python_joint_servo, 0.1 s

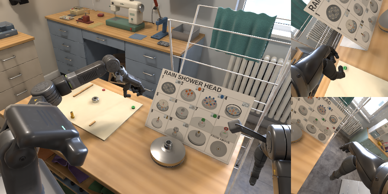R joints 109 49 -58 88 -101 97 -158, 557 -276 255, 0 0 -100, 97 24 0, 96, tips 15 -12 123, 21 106 124, 4 106 125, -13 107 122, -28 104 102. L joints 104 53 -80 68 95 -68 -12, 642 355 105, 0 0 -100, -89 45 0, 16, tips 17 -25 106, 17 -68 107, 6 -44 74, -10 -40 65, -21 -39 59. Torso joints 191. Base. Camera 61 -323 748, 57 58 -58, 73 -68 3
right.servo_j([1.900, 0.852, -1.005, 1.529, -1.757, 1.686, -2.751])
right.gripper.move(0.096)
right.move_thumb(0.015, -0.012, 0.123)
right.move_index(0.021, 0.106, 0.124)
right.move_middle(0.004, 0.106, 0.125)
right.move_ring(-0.013, 0.107, 0.122)
right.move_little(-0.028, 0.104, 0.102)
left.servo_j([1.812, 0.921, -1.388, 1.184, 1.658, -1.195, -0.208])
left.gripper.move(0.016)
left.move_thumb(0.017, -0.025, 0.106)
left.move_index(0.017, -0.068, 0.107)
left.move_middle(0.006, -0.044, 0.074)
left.move_ring(-0.010, -0.040, 0.065)
left.move_little(-0.021, -0.039, 0.059)
torso.move(0.191)
base.move(0.000, 0.000, 0.000)

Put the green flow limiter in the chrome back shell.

right.servo_j([1.893, 0.854, -1.006, 1.533, -1.758, 1.681, -2.750])
left.servo_j([1.760, 0.929, -1.443, 1.184, 1.530, -1.083, -0.001])
left.gripper.move(0.018)
left.move_thumb(0.017, -0.024, 0.107)
left.move_index(0.017, -0.069, 0.108)
left.move_middle(0.006, -0.044, 0.075)
left.move_ring(-0.010, -0.040, 0.066)
left.move_little(-0.021, -0.040, 0.060)
torso.move(0.193)
